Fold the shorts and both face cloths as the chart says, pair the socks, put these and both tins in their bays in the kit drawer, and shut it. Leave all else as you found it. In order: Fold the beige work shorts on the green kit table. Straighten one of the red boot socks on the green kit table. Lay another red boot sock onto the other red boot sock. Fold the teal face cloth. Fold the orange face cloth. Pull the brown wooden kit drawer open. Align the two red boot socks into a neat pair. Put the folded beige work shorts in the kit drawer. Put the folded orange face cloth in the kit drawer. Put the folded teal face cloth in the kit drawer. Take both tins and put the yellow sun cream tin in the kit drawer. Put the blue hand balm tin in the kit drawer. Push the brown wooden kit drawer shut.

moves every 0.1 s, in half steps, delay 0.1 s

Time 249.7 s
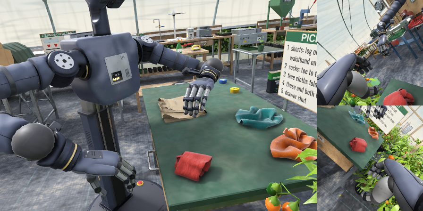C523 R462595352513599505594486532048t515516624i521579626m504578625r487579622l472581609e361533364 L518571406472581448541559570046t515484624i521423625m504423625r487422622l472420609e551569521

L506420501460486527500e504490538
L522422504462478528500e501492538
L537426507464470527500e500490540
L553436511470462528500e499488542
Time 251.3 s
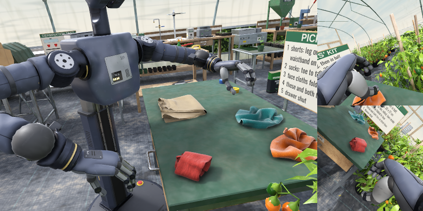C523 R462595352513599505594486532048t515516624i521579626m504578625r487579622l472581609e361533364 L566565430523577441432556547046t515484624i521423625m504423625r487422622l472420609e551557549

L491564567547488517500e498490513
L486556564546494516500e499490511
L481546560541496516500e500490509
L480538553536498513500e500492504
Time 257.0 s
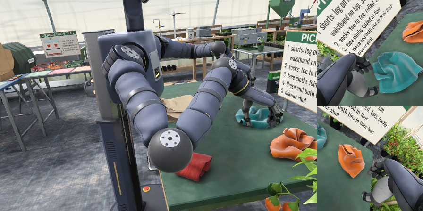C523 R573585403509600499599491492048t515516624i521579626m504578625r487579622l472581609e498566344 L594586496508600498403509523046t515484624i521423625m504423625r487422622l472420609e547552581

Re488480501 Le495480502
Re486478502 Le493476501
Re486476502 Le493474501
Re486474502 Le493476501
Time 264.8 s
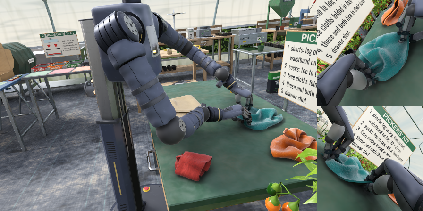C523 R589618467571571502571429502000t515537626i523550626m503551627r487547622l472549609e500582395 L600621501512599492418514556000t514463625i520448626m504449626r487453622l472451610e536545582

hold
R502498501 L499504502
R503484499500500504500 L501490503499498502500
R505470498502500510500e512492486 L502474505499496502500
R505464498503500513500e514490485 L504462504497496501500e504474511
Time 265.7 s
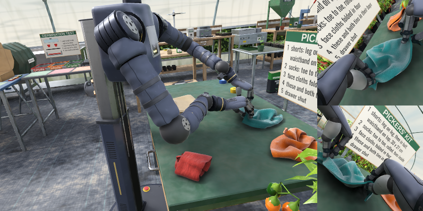C523 R590608466562579504579438501000t515537626i523550626m503550627r487547622l472549609e503580392 L601610502510599490415514551000t514462625i520448626m504449626r487453622l472451610e537540585

R505468498503500513500 L503464504496496503500
R503480499 L502478501
hold
hold
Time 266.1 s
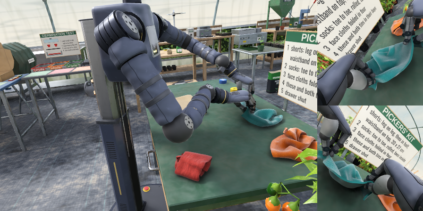C523 R591603466556583505583444500000t515537626i523550626m503550627r487547622l472549609e506578391 L601604502509599488414514550000t514462625i520448626m504449626r487453622l472451610e536536586

L500500500
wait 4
R500498500499500502500 L500498500
R505488498500500504500 L504486500500498500500
R513474496503500508500 L509474500499498502500
R520458492504502513500e532480494 L515458501498496504500
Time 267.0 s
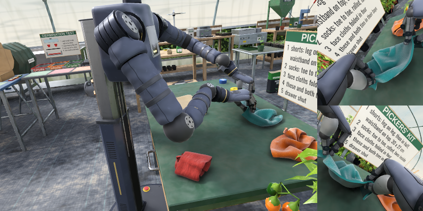C523 R592601466554584506584446500000t515537626i523550626m503550627r487547622l472549609e506578391 L602602502509599488414514549000t514462625i520448626m504449626r487453622l472451610e536536586

R524444492506502519500e540472496 L520444501497496505500
R527434491507500521500e545468500 L521432502496496504500
R526430493506500523500e548464502 L521428504496494504500
R524428492505502525500 L519428503495494506500
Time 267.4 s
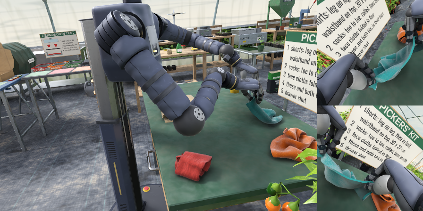C523 R597589464542590509591458497000t515537626i523550625m503550626r487547622l472549609e514572390 L606589503507599486412512546000t514462625i520448626m504449626r487453622l472451610e538531587

R521426493506502523500 L517426502495494506500
R519426494507500521500 L516426504496494504500
R516426495508500520500 L516426504496494504500
R514426494506502519500e541456512 L514426503496494507500
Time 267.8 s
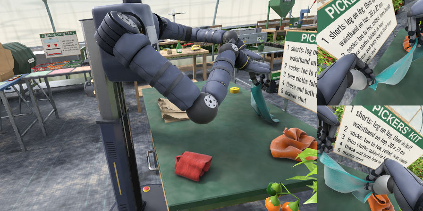C523 R600573463526596514597475495000t515537626i523550625m503550626r487547622l472549609e524564392 L610573503503598482409511541000t514462625i520448626m504449626r487453622l472451610e539526588

R513426496507502517500e541454512 L513426502496496507500
R513430496506502514500 L513430502496496504500
R511436496506502514500 L510438503496496503500
R506448496505502512500e528456503 L505452503498496504500
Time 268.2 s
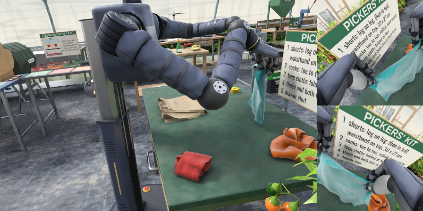C523 R603558462514597518599488492000t515537626i523550625m503550626r487547622l472549609e533555395 L613557503500598479408508537000t514462625i520448626m504449626r487453622l472451610e541522587

R504464497503502508500e523456489 L504464502
R502482496e513474491 L503482499
Re504492496
L500500500
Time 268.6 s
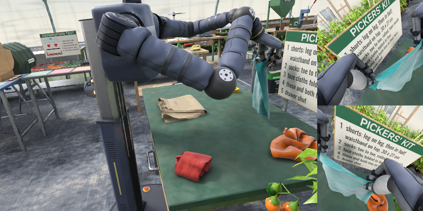C523 R603551462509598520599493491000t515537626i523550625m503550626r487547622l472549609e538547395 L613551504499598478407507536000t514462625i520448626m504449626r487453622l472451610e543520587

hold
hold
hold
hold
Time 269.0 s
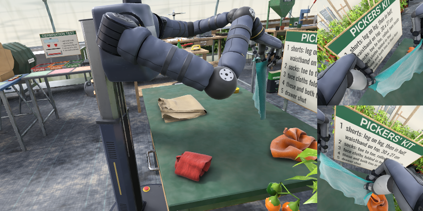C523 R603551462509598520599493491000t515537626i523550625m503550626r487547622l472549609e538547395 L613551504499598478407507536000t514462625i520448626m504449626r487453622l472451610e543520586

hold
hold
hold
hold
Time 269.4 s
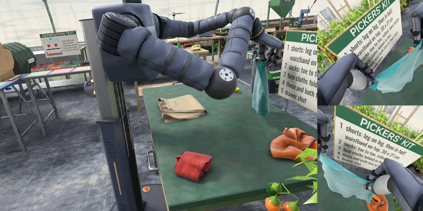C523 R604551462509598520599493491000t515537626i523550625m503550626r487547622l472549609e538547395 L613551504499598478407507536000t514462625i520448626m504449626r487453622l472451610e543520586

hold
hold
hold
hold
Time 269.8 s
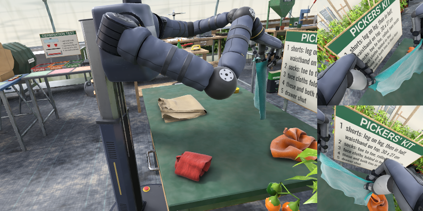C523 R603551462509598520599493491000t515537626i523550625m503550626r487547622l472549609e538547395 L613551504499598478407507536000t514462625i520448626m504449626r487453622l472451610e543520586

hold
hold
hold
hold
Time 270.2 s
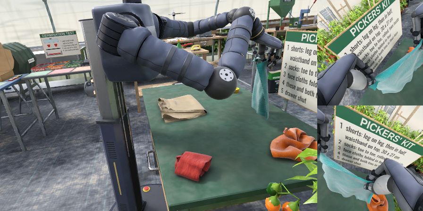C523 R603551462509598520599493491000t515537626i523550625m503550626r487547622l472549609e538547395 L613551504499598478407507536000t514462625i520448626m504449626r487453622l472451610e543520586

hold
hold
hold
hold
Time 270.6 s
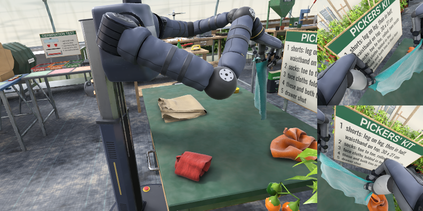C523 R603551462509598520599493491000t515537626i523550625m503550626r487547622l472549609e538547395 L613551504499598478407507536000t514462625i520448626m504449626r487453622l472451610e543520586

hold
hold
hold
hold
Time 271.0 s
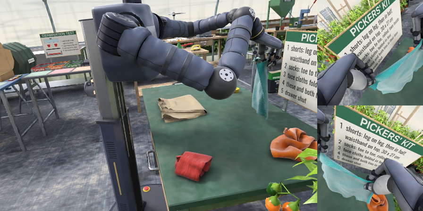C523 R603551462509598520599493491000t515537626i523550625m503550626r487547622l472549609e538547395 L613551504499598478407507536000t514462625i520448626m504449626r487453622l472451610e543520586

hold
hold
hold
hold
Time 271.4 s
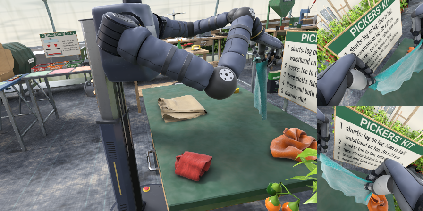C523 R603551462509598520599493491000t515537626i523550625m503550626r487547622l472549609e538547395 L613551504499598478407507536000t514462625i520448626m504449626r487453622l472451610e543520586

hold
hold
hold
hold
